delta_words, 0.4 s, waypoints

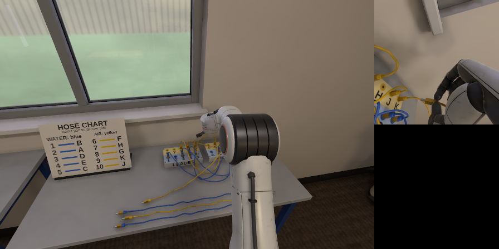R 263 579 818, 66 72 20, 2 -28 96, 0, tips 23 52 155, 26 78 157, 9 64 89, -14 61 79, -31 59 72. Base. Camera 774, 0 56 83, 100 0 0

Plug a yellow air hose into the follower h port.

R left 21 down 12 away 32 tipnear 6 ccw 13 tipright 9 open 1t500522488i505479486m500500501r500500500l501499500
